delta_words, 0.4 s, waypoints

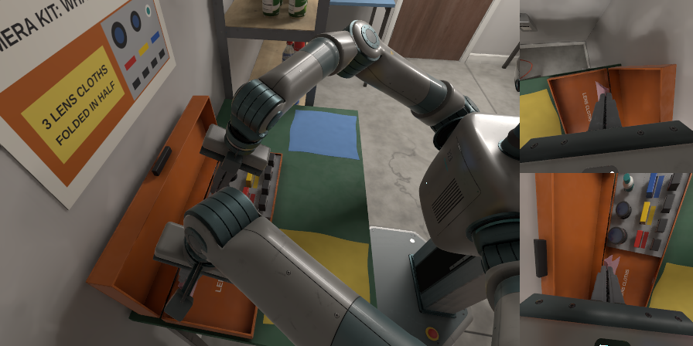R -111 511 388, -39 92 4, 91 40 -15, 3. L -148 515 183, -38 92 10, -91 -39 15, 2. Base. Camera 1503, -1 76 65, 100 2 0

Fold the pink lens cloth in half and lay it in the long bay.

R left 29 down 28 near 4 tipleft 2 open 1 L left 28 down 27 near 4 tipleft 2 open 1 B500500500
